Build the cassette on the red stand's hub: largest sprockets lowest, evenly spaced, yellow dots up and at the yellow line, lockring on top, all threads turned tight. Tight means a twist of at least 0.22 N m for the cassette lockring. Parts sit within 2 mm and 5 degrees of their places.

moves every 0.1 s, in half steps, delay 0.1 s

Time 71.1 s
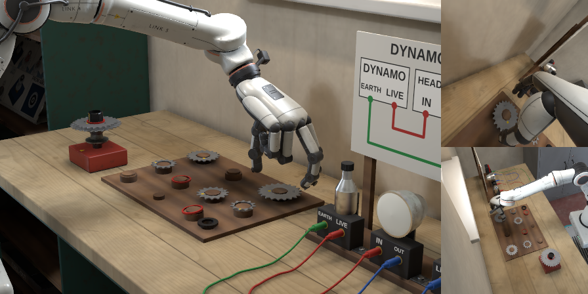C518 R529625598501600500576499435106t521503677i534630678m509630678r486557594l470556585e409538572

hold
hold
R497498499
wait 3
R495508498t500506500i500495500m500494500
R491520496t500511500i500489500m500489500
R493526495t500501500i500499500m500499500
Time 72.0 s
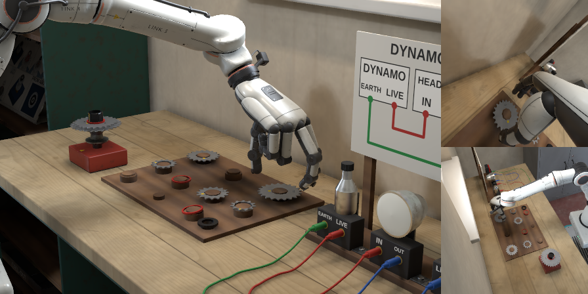C518 R528626598501600500576499435100t521506677i534627678m509627678r486557594l470556585e409538572

R495524496t500510500i500496500m500496499r500500498l500500498
R499518498t500501500i500498500m500497500r500501500l501500500
R497512499t500504500r500500501
R497506499i500499500m500499500r500500501l500500501
Rt501516499i500493500m500494499r500500498l500500498
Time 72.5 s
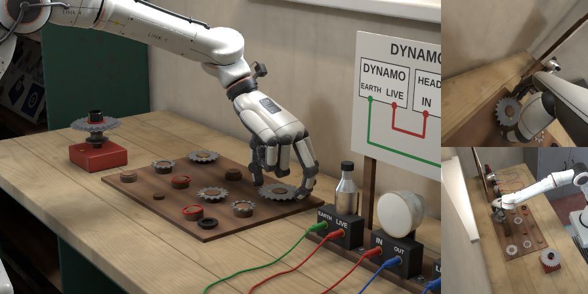C518 R527632598501600500576499435086t521513677i534621678m509620678r486557594l470556585e409538573

R499498498t500501500i500498500m500498500r500500499l500499500
Rt500503500i500498500m500497500l500500499
Rt499493500m500502501r500500501l500500501
Rt500495500m500501500r500500501
Rt500501500i500497500m500497500
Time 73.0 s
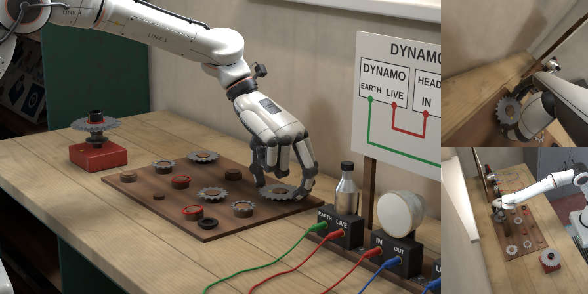C518 R527632598501600500576499435080t521517677i534618678m509618678r486557593l469555584e409538573

Rt500506500i500492500m500491500
Rt500504500i500495500m500495500
Rt500506500i500499500m500499500r500500499l501500499
Rt500508499i500497499m500498499r500501496l501501497
Rt500509499m500497499r500500496l501500496
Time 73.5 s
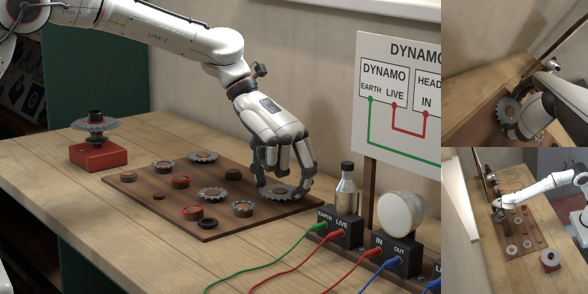C518 R527632598501600500576499435072t521520677i534613678m509613678r486557593l470555584e409538573

Rt500509499i500495499m500495499r500500496l500500496
Rt501508499i500495500m500494499r500500496l500500497
Rt501509499r500501496l500501497
Rt501510499m500493499r500501497l501501497
Rt501511499i499496500r500501497l500501497
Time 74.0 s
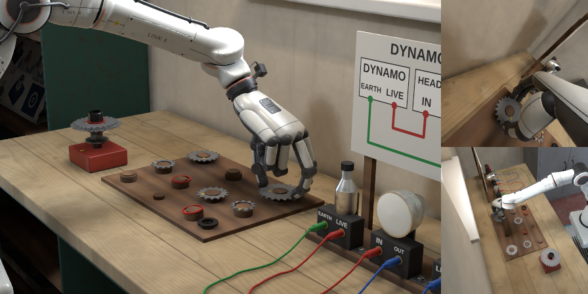C518 R527632598501600500576499435065t521525676i534609677m509612678r486557587l470556579e409538573

Rt501512499m500492499r499501497
Rt501513499i499495500r499501497l500501498
hold
R497492499t501515498i499494499m500491498r500502498l500501498
R497480499
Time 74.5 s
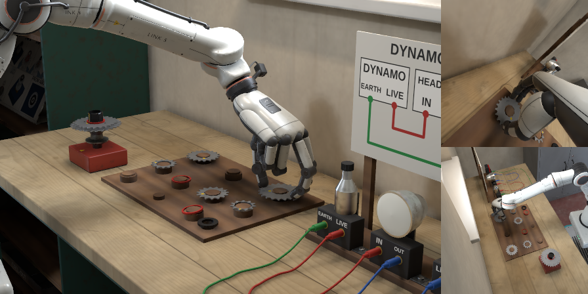C518 R527632598501600500576499435064t522525677i534609678m509612678r486559583l469558575e409538573

R491456505499498498500r500502498l500501498
R481440510501498497500
R456430524503496489500
R433432536506492481500
R419440543506486474500
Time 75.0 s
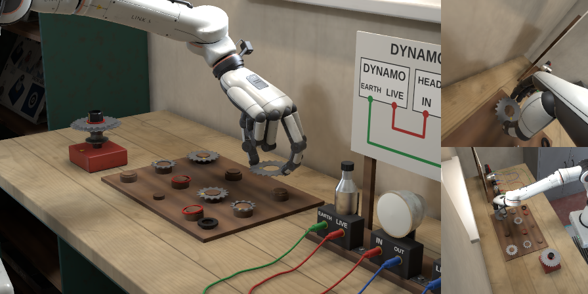C518 R521618602507600501578495438064t522525677i533609678m509612678r486561580l469559573e401534570

R414452546508484473500
R410462548510484476500r500501499
R409466551508484480500
R407472552506482486500
R408476553504480491500
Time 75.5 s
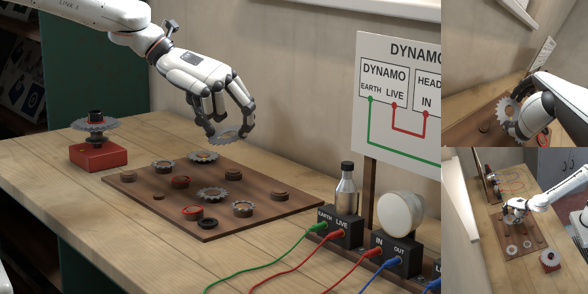C518 R498606616530595511584479449064t522525677i533609678m509612678r486561580l469559573e374524559

R411480554501480497500
R411482554500482500500
R411484554499482503500
R410486557499480503500
R410488557499480503500
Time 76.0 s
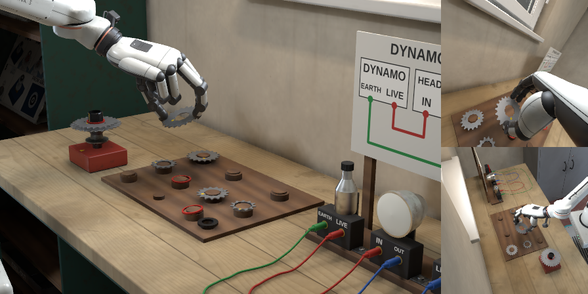C518 R473601632533593517590475465064t522525677i533609678m509612678r486561580l469559573e362523549

R412490556497480504500
R411492559495480507500
R411494559490480510500
R412496560485480515500
R413500562482480517500
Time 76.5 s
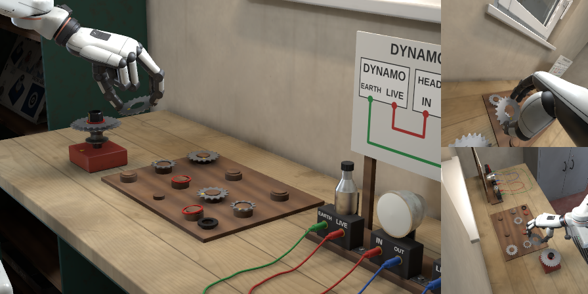C518 R448599647527595516596476483064t522525677i533609678m509612678r486561580l469559573e361524544

R415504561478482518500
R420510558477486517500
R439514544482490514500
R462518527490494510500
R482512512
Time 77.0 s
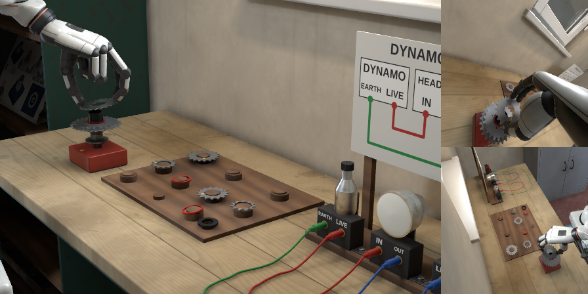C518 R427601661514599501599486498064t522525677i533609678m509612678r486561580l469559573e365523555

R491504505
hold
hold
R502500499
hold
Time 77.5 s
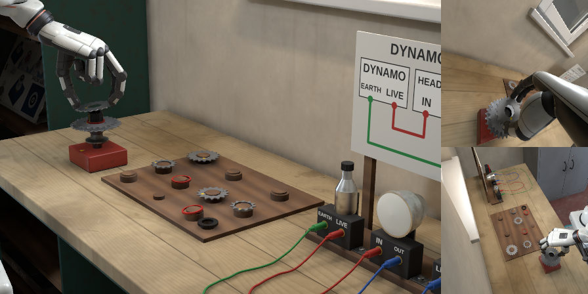C518 R425603662513599500599487499064t522525677i533609678m509612678r486561580l469559573e366524558

hold
hold
R501498497
hold
hold
R501498497
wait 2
R497508495498500501500
R494516494
R498516496
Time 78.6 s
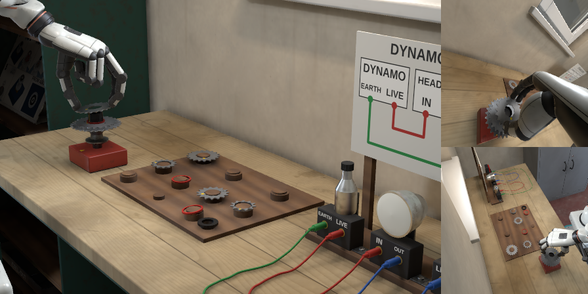C518 R425604662512599499599488499064t522525677i533609678m509612678r486561580l469559573e366524558

R501510497
R503504496
R505502497
R510502497500500504500
R512502496500500509500
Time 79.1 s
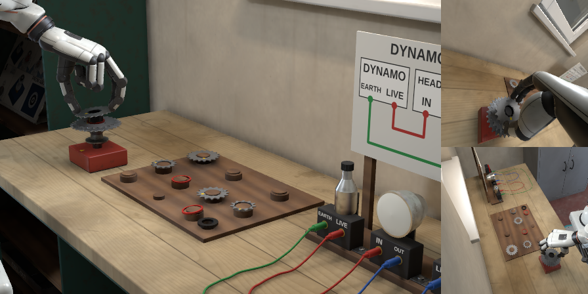C518 R425606662512599500599488499064t522525677i533608678m509611678r486561580l469559573e366524558

R510502497499500512500
R507500496500500513500
R505502497501500511500
R501502497499500507500
hold
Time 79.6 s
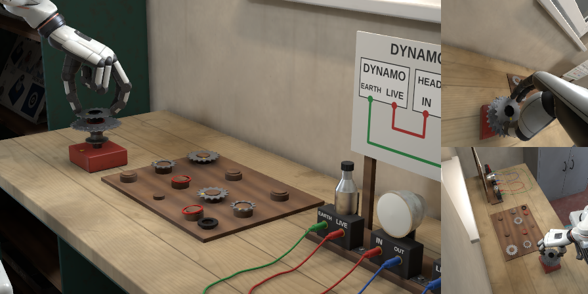C518 R426607662501600500600499499064t522524677i533608678m509611678r486561580l469559573e366524559

R499500498501502502500
hold
R501498497500500500500
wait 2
R501506497
R500514496
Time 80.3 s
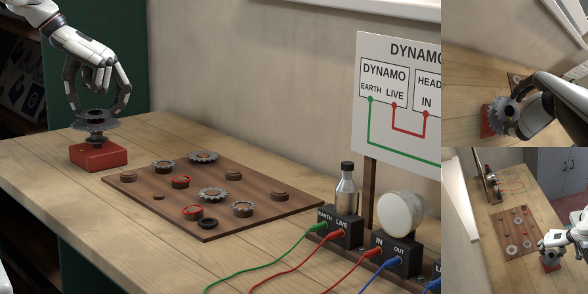C518 R426607662500600500600500499064t522525677i533608678m509611678r486561580l469559573e367524559

R500518496
R500516496
R500510496
hold
hold
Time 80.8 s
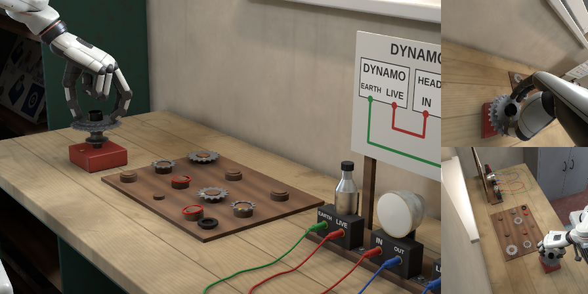C518 R426611662500600500600500499064t522525677i533608678m509611678r486561580l469559573e367524560

Rt500514498i500495500m500493498r499499500
Rt500506499i500499500m500497499r500497504l501498505
Rt499498500i500503501m500501500r500497510l501497510
Rt499495500i500505500m500502500r500497512l501498507
Ri500506500m500502500
Rt499495500m500502500r500499504l500500502
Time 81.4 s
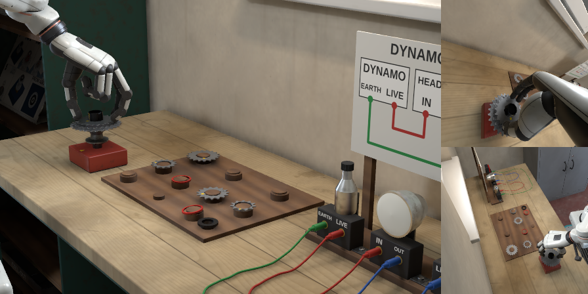C518 R426611662500600500600500499065t522524677i534609678m509612678r486558587l469556580e367524560

R500500500t499498500i500503500m500501500r500500502
Ri500501500l500500502
Ri500499500l501500502
hold
R501488497l501499501
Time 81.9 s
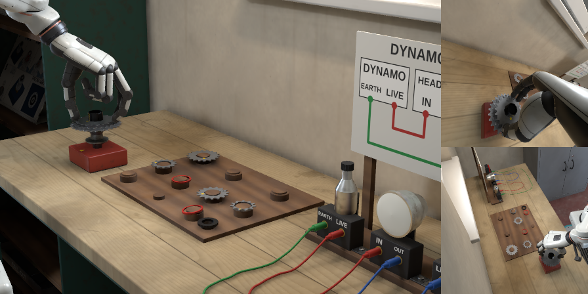C518 R426611662500600500600500499073t521519677i534614678m509613678r486557594l469556584e367524560

R501468497
R507452492504500498500
R516448480507500496500t501501500
R530460466513500491500
R544478451523500483500
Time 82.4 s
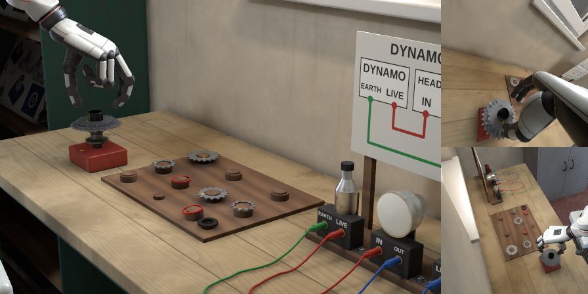C518 R429601659502600504600498499073t521519677i534613678m509613678r486557594l470555584e366523556

R554496440526500477500
R566506428524500476500
R572514427515500481500
R574520426504502486500
R577524427497502490500
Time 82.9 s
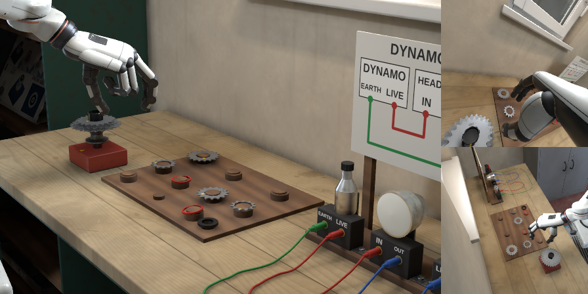C518 R447602643519596522598481498072t522520677i534613678m509613678r486557594l470555584e357525536

R580528428492502493500
R579534431488502499500
R578540434482502509500
R574544440477502517500
R568552450477502521500
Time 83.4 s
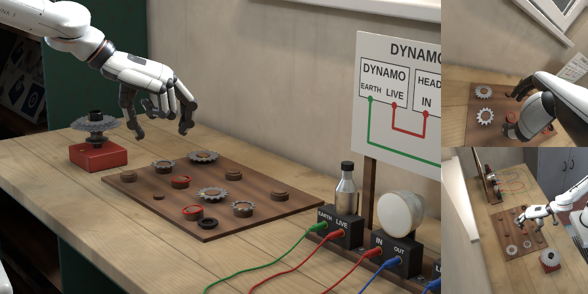C518 R466610626517598513598483500072t522520677i534613678m509613678r486557594l470555584e355524541

R552554461484502520500
R530548475490502512500
R511534487
R503520494
R501506497499500498500
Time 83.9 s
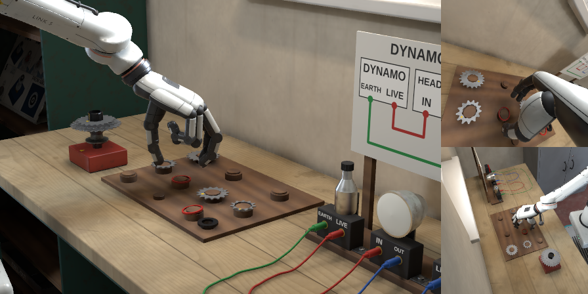C518 R477624616502600500600498500072t522520677i534613678m509613678r486557594l470555584e366523552

hold
hold
R500504500t500503500i500497500m500497500
R500508500t500508500i500492500m500491500
R500510500t500512500i500488500m500488500
R501510502t500511500i500488500m500488500
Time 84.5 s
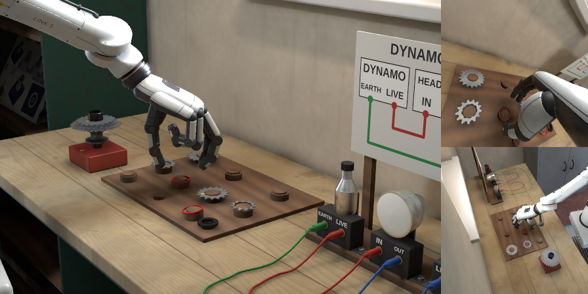C518 R477625617503600500600497500066t522523677i534610678m509610678r486557594l470555584e367523553

R501512502t500510500i500488500m500489500
R500510500t500508500i500495500m500494500
R499508498t500503500i500496500m500496500
R499510498t500499500i499500500m500499500
R501510497t500505499i499496500m500496499r500500498l500500499
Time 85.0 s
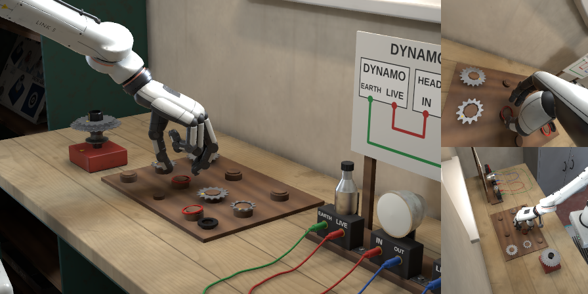C518 R477628617503600500600497500037t522537677i534596678m509595678r486557594l470555584e368523554

R501510497t500502500i500499500m500499500r500501500l500500501
R499510498t500507499i500497500m500497499r500500499l501500500
R500512500t499499500i501501500m500502500r500500501l501500501
hold
hold
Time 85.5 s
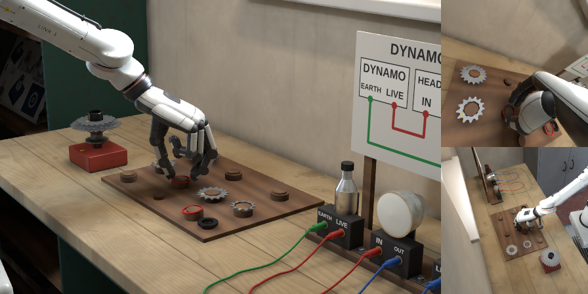C518 R478631617503600500600497500030t522541676i533593678m509592677r486557593l470555584e369523555

hold
hold
hold
Rt500504500i500495500m500495500
Rt500510500i500489500m500489500
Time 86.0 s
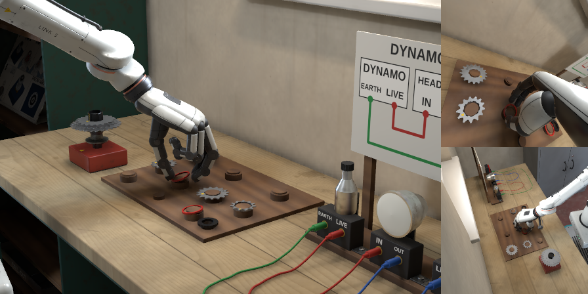C518 R478632617503600500600497500034t521539676i534594678m509595678r486557594l470555585e369523555

Rt500502500i499499500m500499500r500500499
R499500498t501508498i499497499m500497499r500501497l500501497
Rt501513497i499494498m499495498r500500496l501500496
Rt502516496i499491498m499491497r500500496l501501496
Rr500500496l501501496
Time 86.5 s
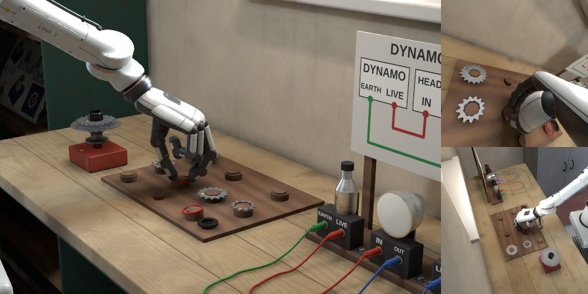C518 R477632617503600500600497500021t521546676i533588678m509589677r486558592l470556583e369523555

Rr500500496l501501496
Rr500501496l500501497
Rr500501496l500501497
Rr500501496l500501497
hold
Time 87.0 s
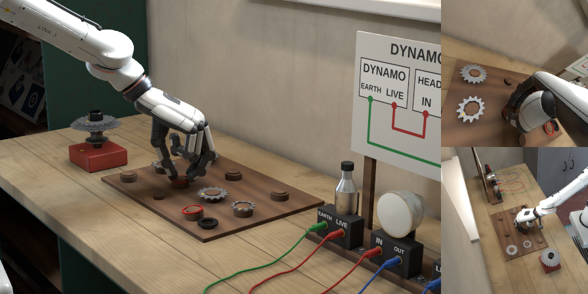C518 R477632617503600500600497500017t521547676i533584677m508588678r486558585l470558577e369523555

Rr499501496l500501497
hold
hold
R502492499r500502499
R500480500
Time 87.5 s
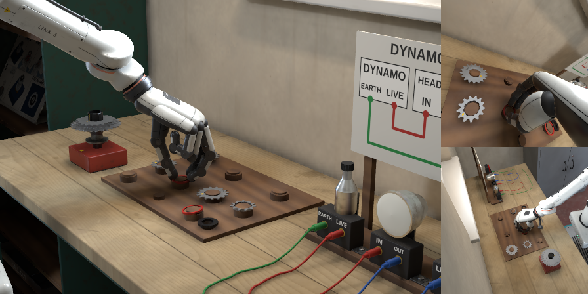C518 R477632617503600500600497500017t521547676i533584677m508588678r486559580l469559573e369523555

R496460502
R492444506501500497500t501512497i500497499m500494498r499502499
R477432517506500490500t500509497i500498499m500495498
R460426528510500481500t500511497i500497499
R448432534515500476500t500509497i499498499
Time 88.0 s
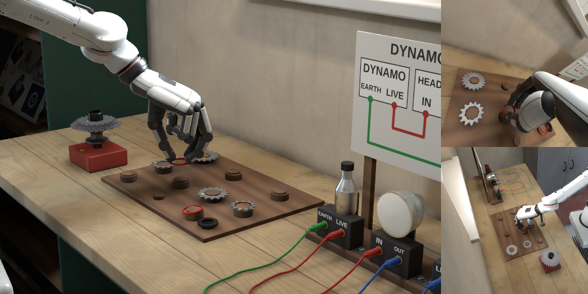C518 R475620619506600502600494500017t522548676i533584677m508588678r485561580l469559573e363523550

R442444540518500474500t500510497i499497499
R435456548518498479500t500512497i499496499m500493498
R430462556517498484500t501513496i499495498m500493497
R427468559511498494500
R426474562507498501500
